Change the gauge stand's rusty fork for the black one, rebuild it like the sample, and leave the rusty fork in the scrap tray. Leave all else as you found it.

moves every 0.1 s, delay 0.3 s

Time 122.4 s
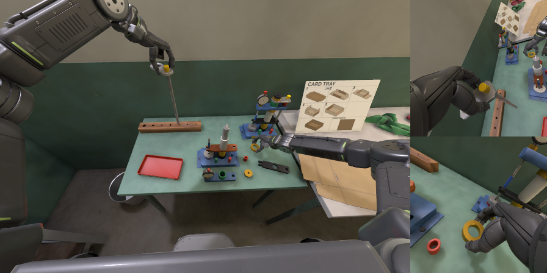C550 R571661361470595501496498600041t514509605i520563606m506562605r491535547l482535543e608572286 L465554372500600499432500427035t512486604i520438605m504438605r492464547l482465543e409531296 E497550

R499507499
R499503499
hold
hold
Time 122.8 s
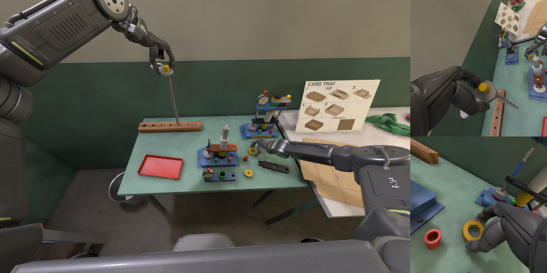C550 R571668362470595501496498600041t514509605i520563606m506562605r491535547l482535543e605576287 L465554372500600499432500427035t512486604i521439605m506438605r492464547l482465543e409531296 E497550

hold
hold
hold
Rt500523496i498488497m499491498r500501500
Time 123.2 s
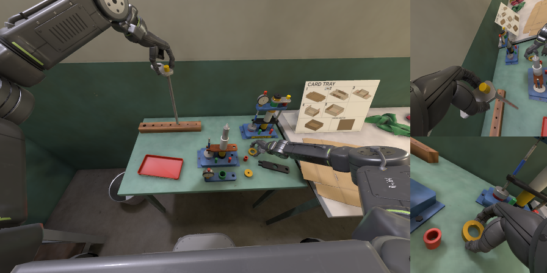C550 R571668362470595501496497600041t514509605i520563606m506562605r491535547l482535543e605576287 L465554372500600499432500427035t512486604i521439605m506438605r492464547l482465543e409531297 E497550

Rt500517498i498492498m500494498 Lt505462485
Rt500505500i500498500m500498500r500500499
Rt501500500i501501500m500501500r500499500
Rt500499500i501502500
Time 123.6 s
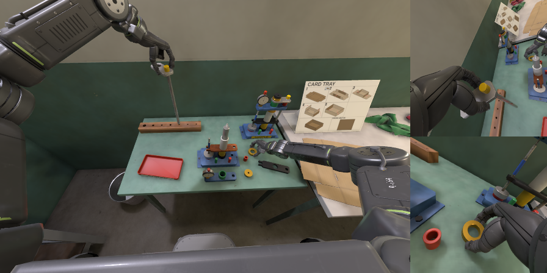C550 R571668362470595502496497600041t514509605i520563605m506562605r491536547l482535543e605576287 L465554372500600499432500427035t512486604i521439605m506438605r492464547l482465543e409531297 E497550

Rt500499500i500502500m500503500
R499501498t500499500i500503500m500503501
Rt500496500i500508500m500510501r500500501l500500501
Rt499490500i500513500m499518501r500500503l500499503
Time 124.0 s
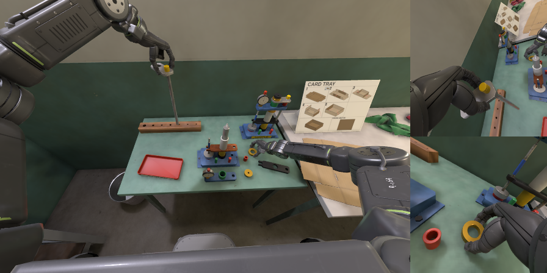C550 R571668362470595501496497600045t514506605i521564605m506562604r491535547l482535543e605576287 L465554372500600499432500427035t512486604i521439605m506438605r492464547l482465543e409531297 E497550

Rt498490499m499520500r500499503 Lt506462485
Rt499496500i499505500m499517500r500499505l501498504
R499500498t499503500m498512500l500500503
R499496497t500505500r500500504
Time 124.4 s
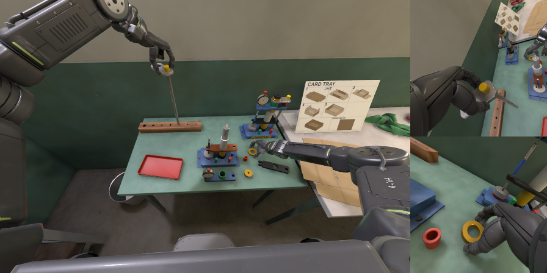C550 R571668362470595501496497600063t513499605i521575606m506572605r491535549l482534545e605576287 L465554372500600499432500427035t512486604i521439605m506438605r492464547l482465543e409531297 E497550

R499490497t500503501m499501501l500500502
R499480497t500510501i500495500m500490500r500500501l501499501
R499469498t501518500i500491500m501484500r500500498l501500498e509478500
R498457498t500499499i500501499m501499500r500500501l501500501e512468498
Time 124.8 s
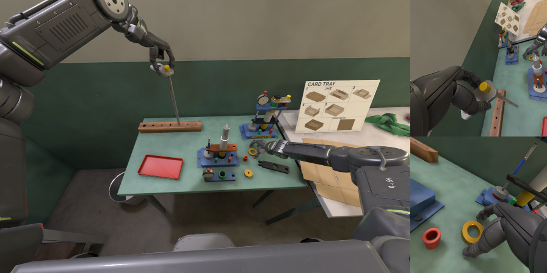C550 R571668362470595501496498600070t513500605i520578606m504587605r492534554l481534548e605576287 L465554372500600499432500427035t515486604i521439605m506439605r492464547l482465543e409531296 E497550

R497448497t500493499i500504500m501500500e514464496
R493443495i500506500m500502500l500500501e515463493
R486441493500500502500i500502500l500500501e514467491
R476444491499500503500 Lt502462485
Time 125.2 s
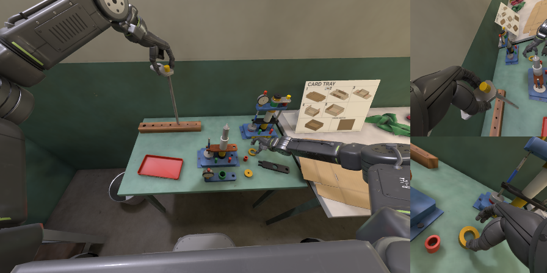C550 R571658362470596501496497600056t513508605i520574605m505578605r492534555l482533549e610567285 L465554372500600499432500427035t515486604i521439605m506439605r492464547l482465543e409531296 E497550

R466448489499500505500t500499500
R457455487499500506500
R452462485500500506500
R448466484500499507500
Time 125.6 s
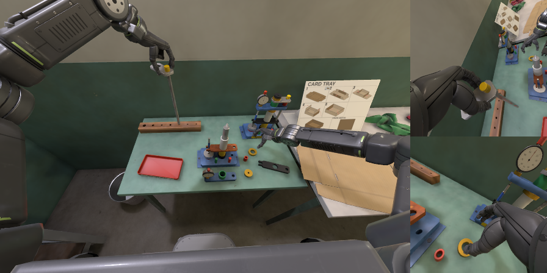C550 R566638360469595501497497600063t513502605i520577605m505578605r492534556l482533550e615557281 L465554372500600499432500427035t514486604i521439605m506439605r492464547l482465543e409531296 E497550

R447471484500499506500
R448476487500499506500e489498515
R451483490
R456489493500500503500
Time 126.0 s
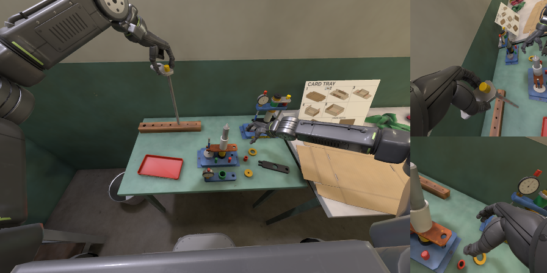C550 R548624355461592501497498600064t513501605i520577605m505578605r492534556l482533550e615556281 L465554372500600499432500427035t514486604i521439605m506438605r492464547l482465543e409531296 E497550

R462494494
R472497496
R483498497
R492499498
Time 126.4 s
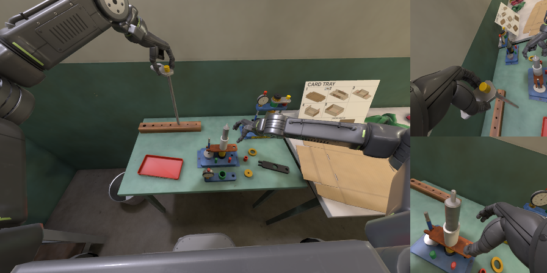C550 R534620353458591501497498600064t513501605i520577605m505578605r492534556l482533550e610557287 L465554372500600499432500427035t514486604i521439605m506438605r492464547l482465543e409531296 E497550

R496499498
hold
hold
hold
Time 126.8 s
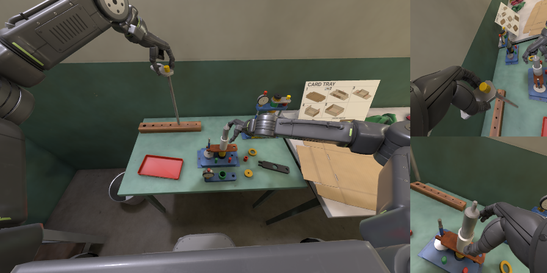C550 R528619353458591501497498600064t513501605i520577605m505578605r492534556l482533550e608558289 L465554372500600499432500427035t514486604i521439605m506438605r492464547l482465543e409531296 E497550

hold
hold
R500500499m500499500
R498503498t500505500i500495500m500495500
